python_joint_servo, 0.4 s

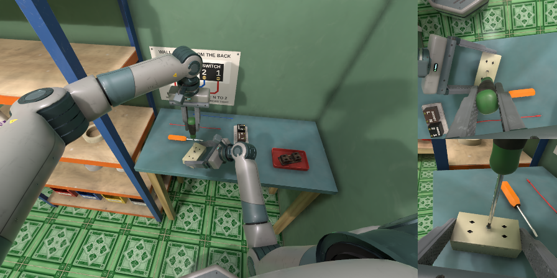R joints 7 -5 9 105 36 -75 128, 630 -115 31, 59 56 -58, 69 -73 0, 109. L joints 82 -2 -86 70 -99 91 49, 635 -114 198, 0 0 -100, 39 92 0, 29. Torso joints 801. Base. Head -17 49. Camera 129 -24 723, 62 -19 -76, -29 -96 0
right.servo_j([0.117, -0.095, 0.152, 1.825, 0.631, -1.313, 2.240])
right.gripper.move(0.109)
left.servo_j([1.427, -0.027, -1.502, 1.228, -1.737, 1.592, 0.851])
left.gripper.move(0.029)
torso.move(0.801)
base.move(0.000, 0.000, 0.000)
head.move(-0.298, 0.860)

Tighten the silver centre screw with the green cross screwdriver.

right.servo_j([0.119, -0.095, 0.151, 1.822, 0.629, -1.315, 2.241])
right.gripper.move(0.099)
left.servo_j([1.449, -0.019, -1.545, 1.241, -1.696, 1.552, -0.143])
left.gripper.move(0.019)
